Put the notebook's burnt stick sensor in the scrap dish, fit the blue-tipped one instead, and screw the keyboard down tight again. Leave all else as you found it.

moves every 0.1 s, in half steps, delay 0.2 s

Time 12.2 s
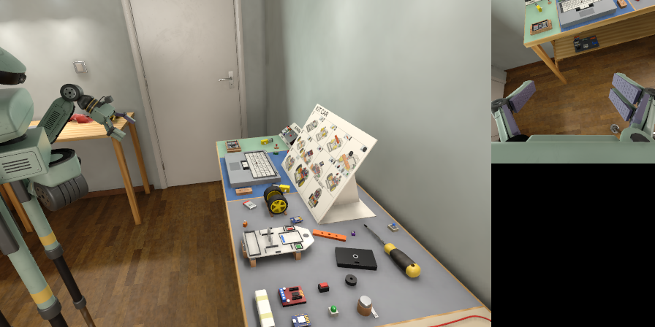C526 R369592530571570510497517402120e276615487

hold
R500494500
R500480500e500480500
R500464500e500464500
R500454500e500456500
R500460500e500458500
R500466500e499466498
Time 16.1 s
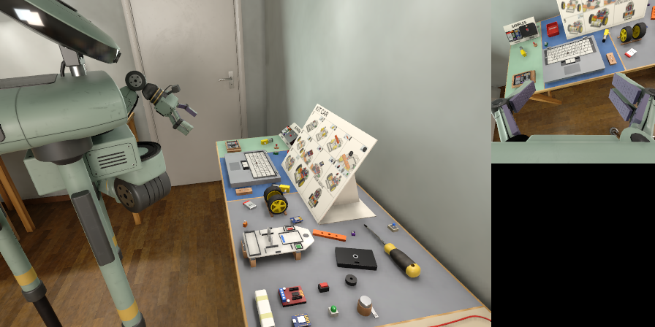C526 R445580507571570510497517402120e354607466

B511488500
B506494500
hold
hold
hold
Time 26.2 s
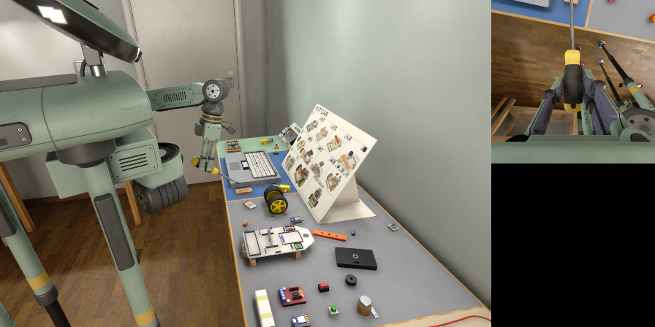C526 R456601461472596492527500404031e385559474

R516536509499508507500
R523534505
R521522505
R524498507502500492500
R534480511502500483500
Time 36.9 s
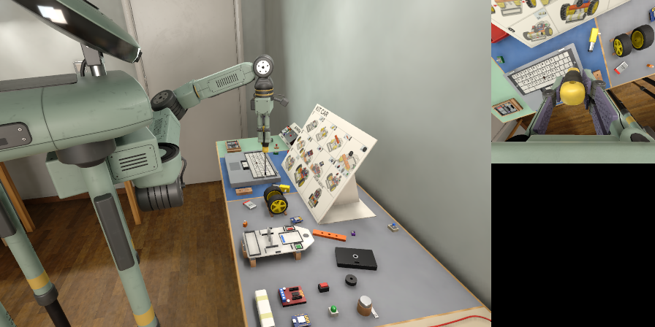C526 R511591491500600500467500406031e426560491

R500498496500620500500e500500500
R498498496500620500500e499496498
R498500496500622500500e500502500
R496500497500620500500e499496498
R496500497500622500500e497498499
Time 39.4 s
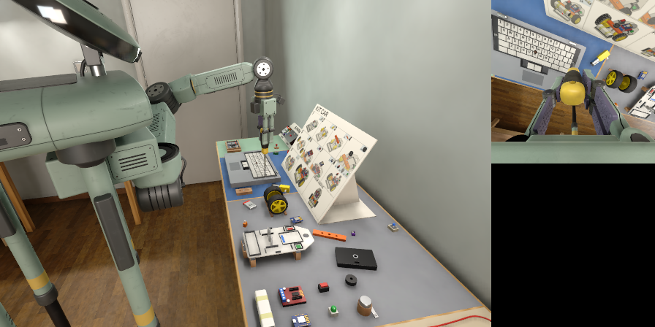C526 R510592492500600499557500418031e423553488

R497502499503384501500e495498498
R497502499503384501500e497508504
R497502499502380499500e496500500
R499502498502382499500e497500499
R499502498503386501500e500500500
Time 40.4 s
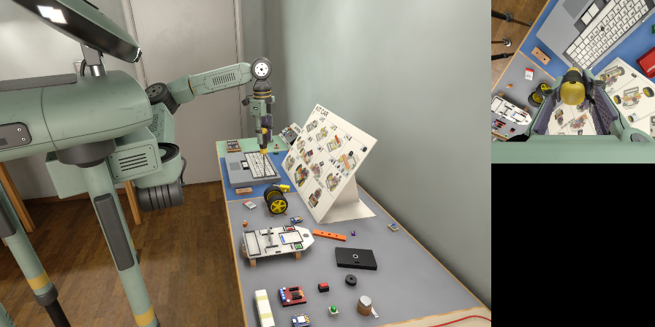C526 R509592491500600499557500582031e422553488

hold
R499494503
R499488503500510500500
R499488503500550500500
R501494502500594500500
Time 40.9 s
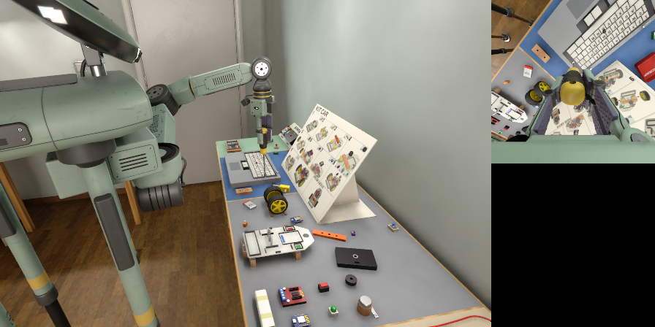C526 R509592491500600500555500583031e422554488

R502500504501614502500
R502500504500622500500e509518509
R501500502500622500500e501502502
R501498502500618500500e503500501
R504500503500618500500e502496499
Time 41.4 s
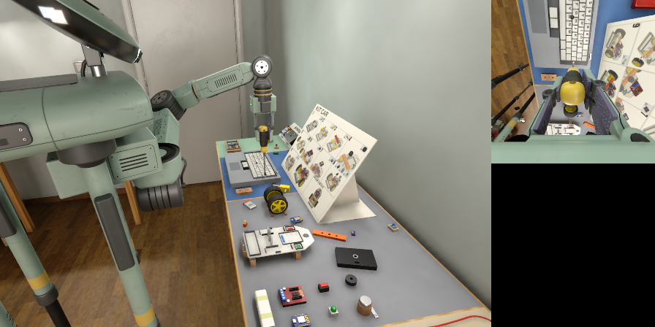C526 R510591492500600500600500507031e425560491

R505500502500622500500e503502501
R504500500500622500500e499496498
R504500498500622500500e504506503
R502500499500620500500e503500501
R504500498500622500500e503502501
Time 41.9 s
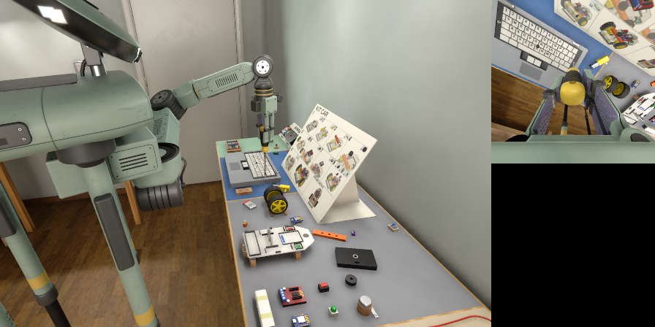C526 R510591492500600500552500415031e425560491

R503498496500620500500e502498499
R503500496500620500500e499496498
R501500497500620500500e500500500
R501500497500620500500e501502502
R500500496500622500500e504506503
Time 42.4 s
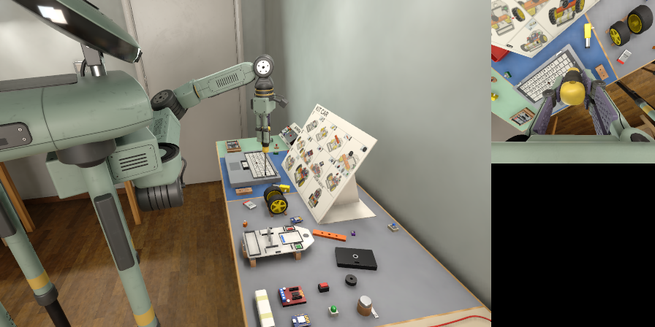C526 R511591491500600500447500415031e426560491

R498498496500620500500e499496498
R498498496501622502500e500500500
R496498497501620502500e499496498
R496502497498622501500e497498499
R497502499498610501500e495498498
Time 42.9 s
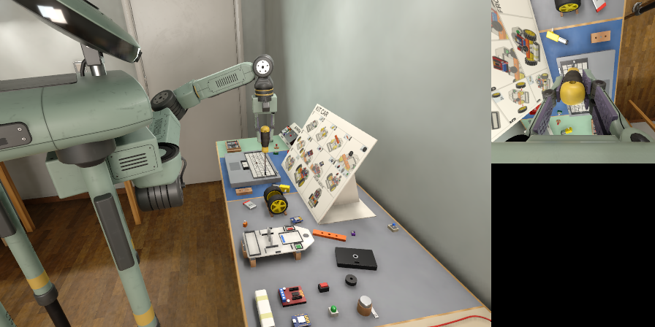C526 R511590490500600501401500511031e426560491

R497508499500572500500
R500514500500522500500
R503510501500468500500
R503502501500428500500
R503502501502402499500
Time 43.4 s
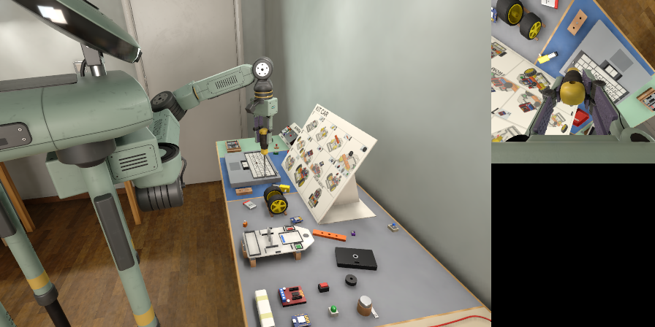C526 R510592490500600500424500565031e425561492

R504502503502386499500e491468484
R504502503500382500500
R503502505500382500500e497482490
R502502504502384499500e496490493
R500502504502384499500e497500499
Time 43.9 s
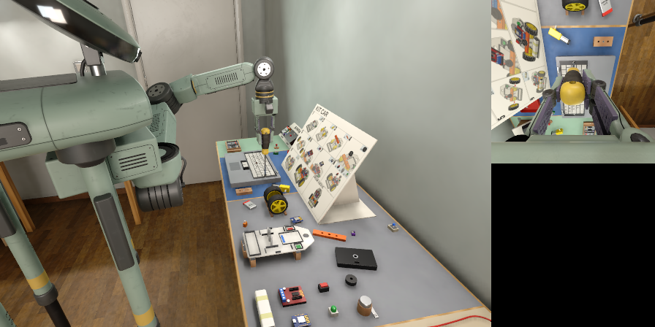C526 R511592490499600500403499476031e424553488

R500502504502384499500e498510505
R500502504502384499500e496502502
R500502504502384499500e496504502
R497502504502382499500e495500498
R497502504502384499500e495500498
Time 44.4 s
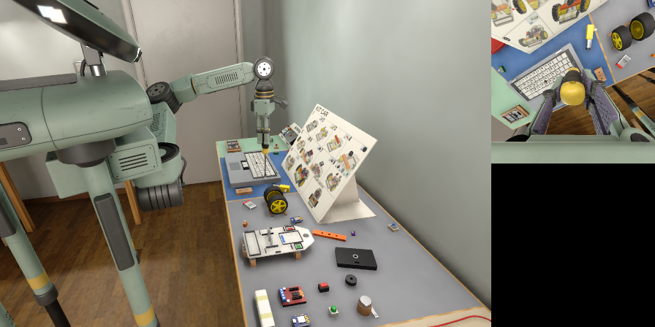C526 R511592491499600499475499403031e424552488

R497502504502384499500e496502500
R496502502502384499500e496496497
R496502502502384499500e496502500
R497502499503384501500e492498498
R497502499503384501500e495498498
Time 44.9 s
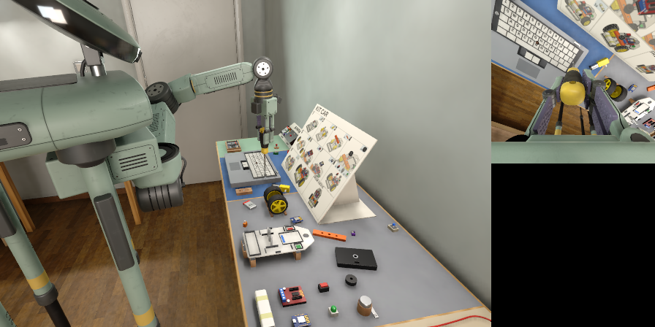C526 R510592492500600499574500433031e423552487

R497502499503386501500e497506504
R497502499502384499500e497500499
R499502498503382501500e497500499
R499502498503386501500e498494496
R501502497503404501500e497492495
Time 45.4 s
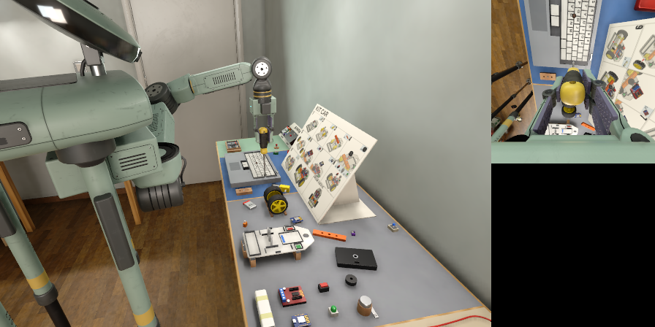C526 R509592491500600499595500532031e422553487

R500504500500428500500e499498498
R500504500501460502500
hold
hold
hold
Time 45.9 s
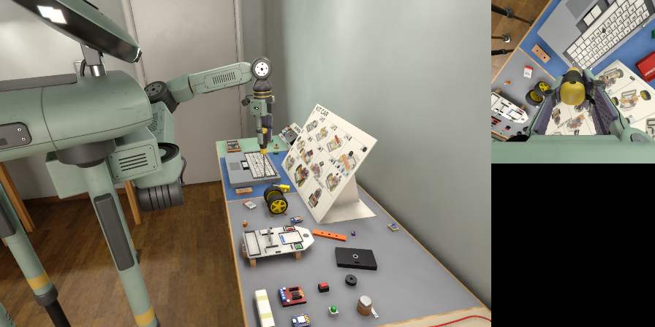C526 R509592491500600499555501583031e422552487

R498494501
R498488501502508499500e504504503
R499488503502550499500
R501494502500594500500
R502500504501618502500
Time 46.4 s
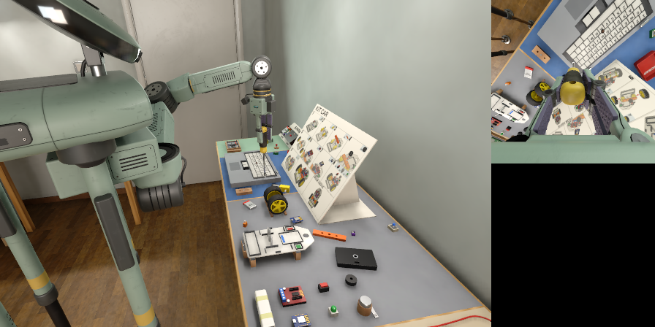C526 R509591491500600500560500580031e422552487

R502500504501622502500e513530516
R502500504500622500500e509518509
R502500504500618500500e504504503
R503500501500620500500e505508504
R504500500500620500500e502496499
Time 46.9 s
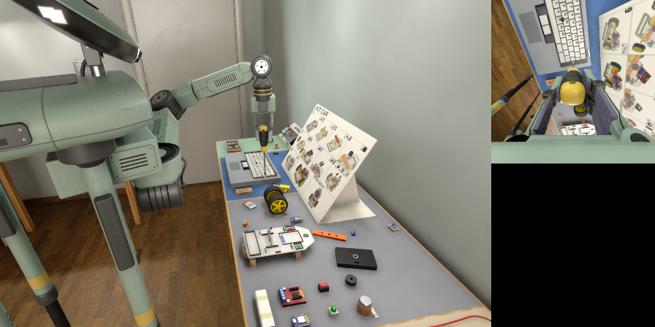C526 R510591492500600500599500486031e425560491

R504500500500620500500e504498500
R502498499500618500500e504496498
R504500498500622500500e506506503
R504500498500620500500e503500501
R504500498500620500500e502496499
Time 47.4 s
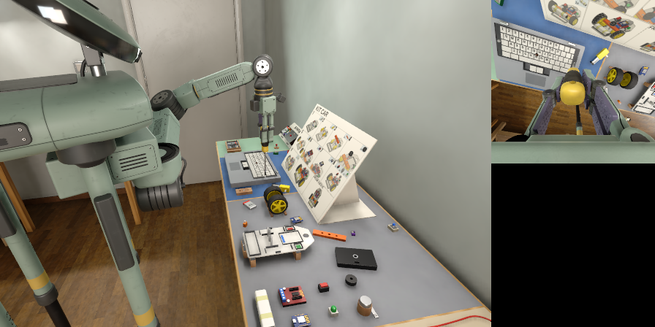C526 R511590492500600500531500405031e426560491

R501498497500620500500e502498499
R500500496500622500500e499496498
R500500496500622500500e501504502
R498500496500620500500e499496498
R499500498500622500500e504506503
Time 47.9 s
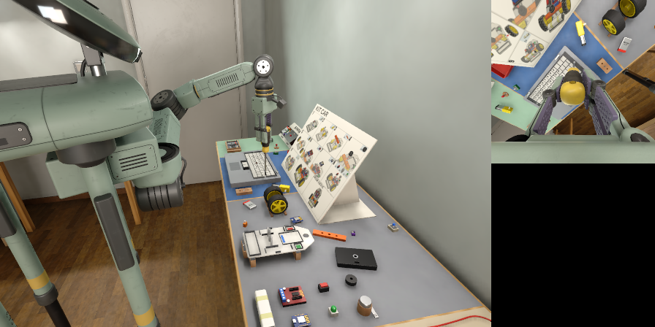C526 R511591491500600500429500429031e426560491

R499498498500620500500e500500500
R498500496500620500500e500500500
R496498497501620502500e497498499
R496500497500610500500e497500499
R499508498500572500500e494494497
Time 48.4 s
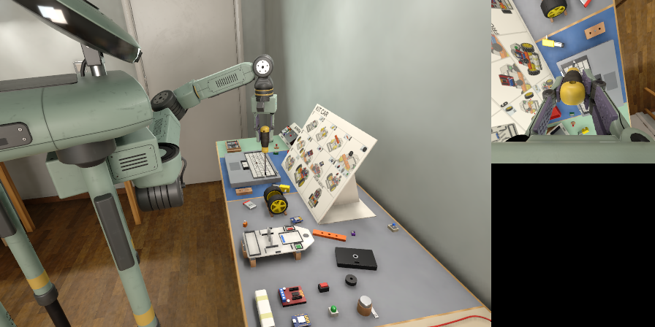C526 R511591490500600500405500532031e426560491

R500514500500522500500e490488494
R501510502500466500500e490478490
R501504502500426500500e492482490
R503502501500402500500
R504502503500388500500
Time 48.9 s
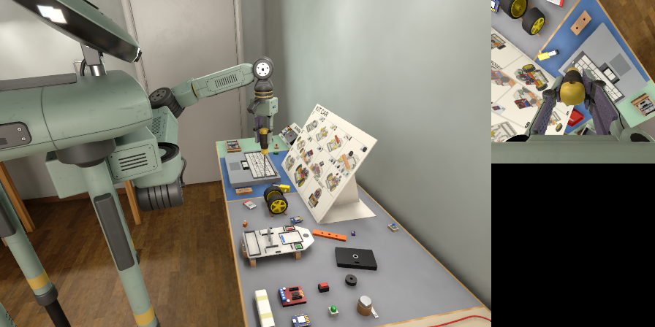C526 R510592490500600500416500555031e424558490

R504502503500382500500e497480490
R502502504502384499500e497490495
R502502504502382499500e500500500
R500502504502384499500e497500499
R500502504502382499500e500500500
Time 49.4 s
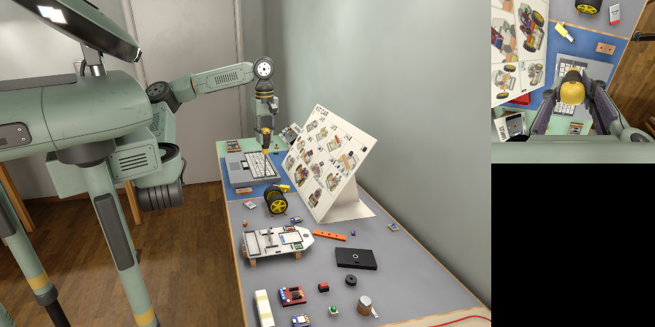C526 R511592491500600500410500457031e424552487

R500502504502382499500e498510505
R500502504502382499500e498502501
R498502505502380499500e496502500
R497502504502384499500e496502500
R496502502502384499500e493500499
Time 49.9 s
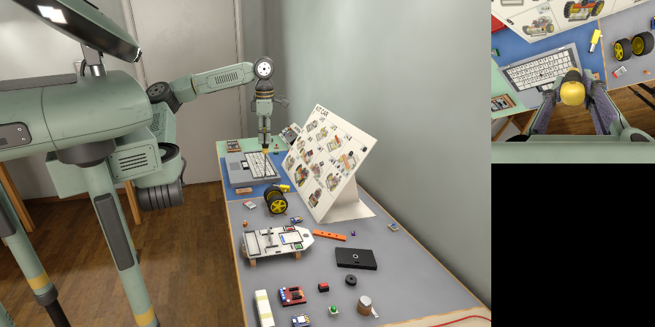C526 R511592491499600499497499400031e424552488

R496502502502384499500e493502499
R496502502502382499500e494496497
R498502501502382499500e497500499
R497502499502380499500e497506504
R497502499503382501500e497500499
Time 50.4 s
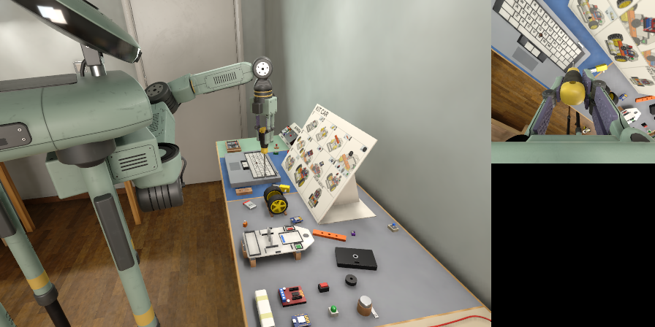C526 R510592492500600499586500449031e423552487

R497502499502384499500e497502499
R499502498502382499500e496496497
R501502497503386501500e501502502
R501502497503404501500e502506504
R500502500502428499500
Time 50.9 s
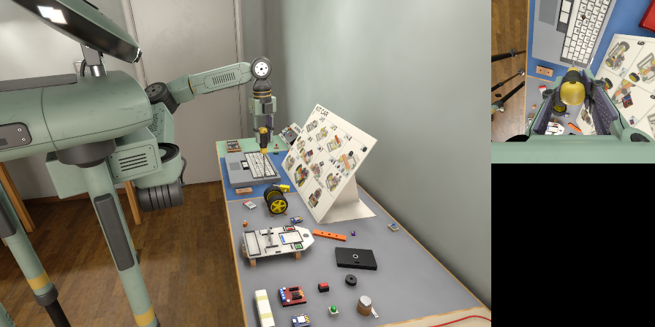C526 R509592491500600499586500551031e422553487

R500502500500460500500
hold
hold
hold
R500494500
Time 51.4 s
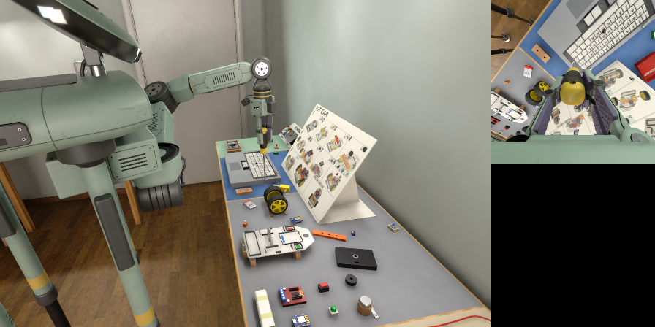C526 R509592491500600500555500583031e422552487

R500488500500508500500
R499488503502550499500
R499494503502594499500
R500500504501618502500e517550527
R502500504501622502500e517534518
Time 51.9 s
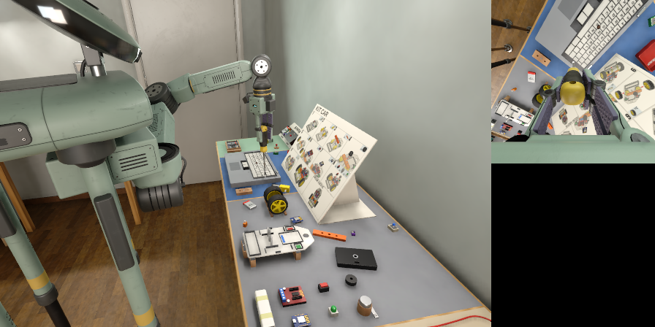C526 R509590491501600500573499568031e422553487

R504500503500620500500e509516509
R501500502500620500500e504504503
R501500502500620500500e504506503
R503500501500620500500e504496498
R504500500500620500500e504500500
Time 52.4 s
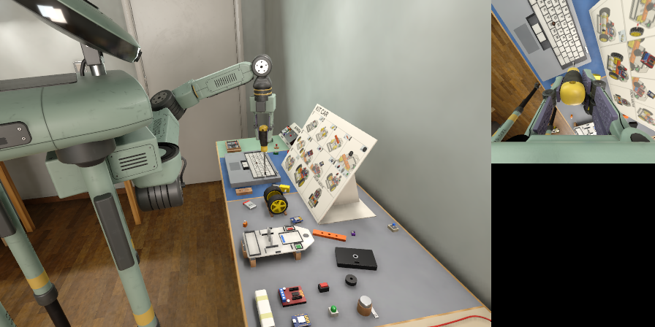C526 R510590492500600500594500465031e425560491

R504498500500622500500e504494498
R504500498500620500500e502496499
R502500499500618500500e503500501
R501500497500618500500e504504503
R503500496500622500500e504504503
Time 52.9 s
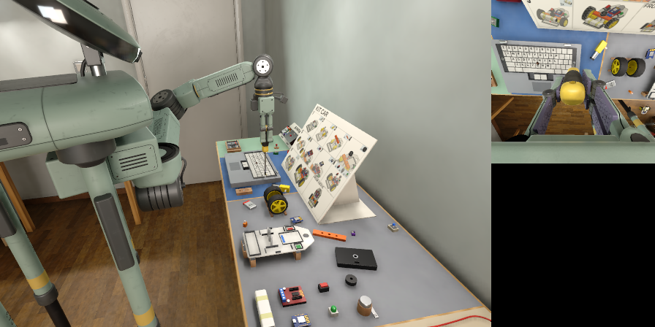C526 R511590491500600500510500401031e426559491

R503500496500620500500e501494497
R501498497500620500500e502500499
R498498496500622500500e499496498
R498500496500620500500e500500500
R498500496500622500500e497498499
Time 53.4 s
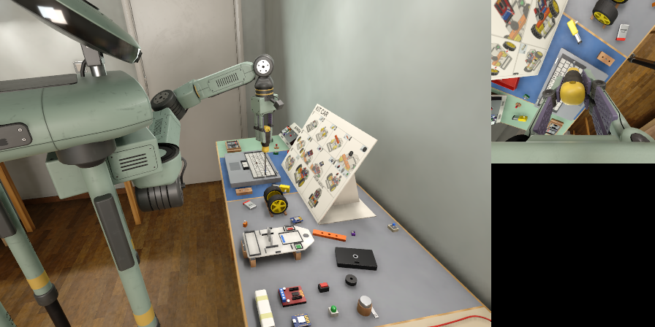C526 R511590491500600500416500446031e426560491

R499500498500622500500e501506502
R497500499500622500500e498502501
R497502499500612500500e498502501
R497506499500570500500e494494497
R499514498500522500500e492488493
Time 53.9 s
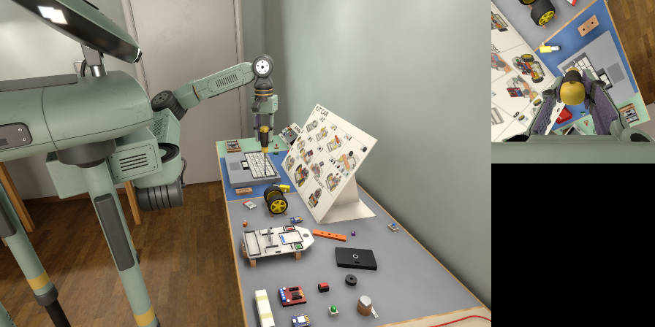C526 R511590490500600500414500551031e426560491

R502510499500468500500e491478489
R503504501500428500500e495480491
R504502503500400500500
R504502503500390500500
R502502504502384499500e497482490
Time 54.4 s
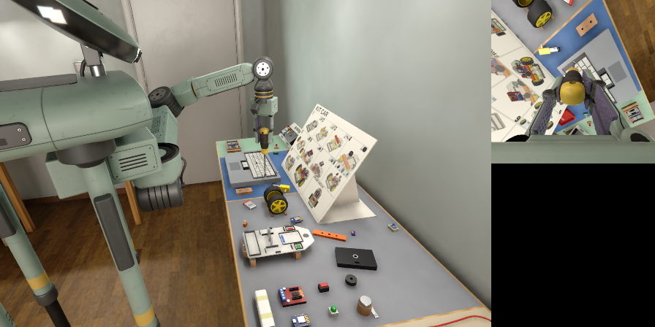C526 R511592490500600500408500539031e424557490

R501502502502384499500e497492495
R502502504500382500500e500502500
R500502504500384500500e500500500
R500502504502384499500e498500501
R499502503502384499500e496502502
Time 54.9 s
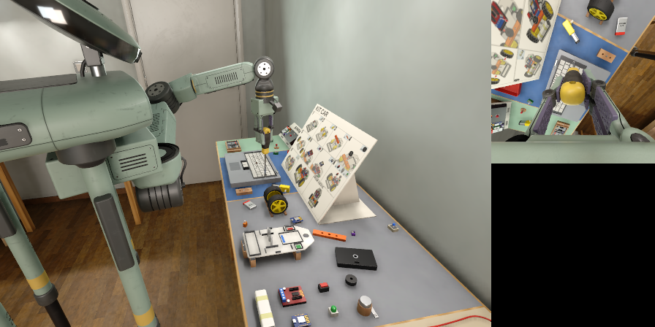C526 R511592491500600500422499438031e424552487

R499502503502382499500e496498497
R499502503502384499500e496502500
R497502504502384499500e496506502
R497502504502382499500e496502500
R497502504502384499500e494504501
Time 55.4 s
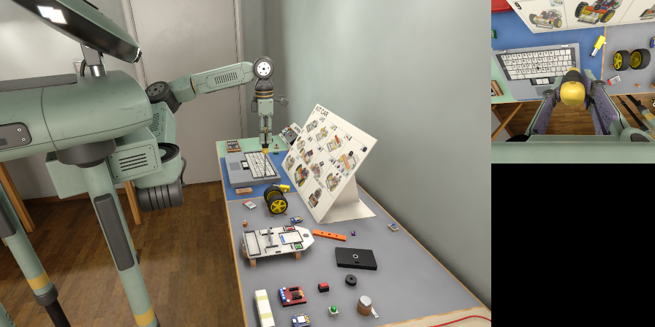C526 R511592491499600500518500402031e423552487

R496502502502382499500e494496497
R498502501502384499500e495500498
R497502499502382499500e497508504
R499502498503384501500e497500499
R499502498503384501500e498502501
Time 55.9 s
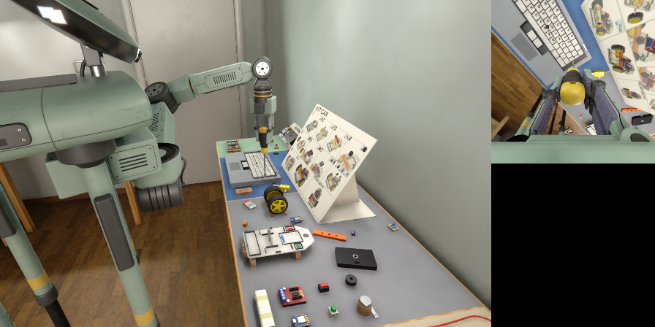C526 R510592492500600499595500470031e422552487

R499502498502384499500e496496497
R499502498502386499500e495492496
R499502498502406499500e499504503
R502502499503428501500
R501504502501462502500
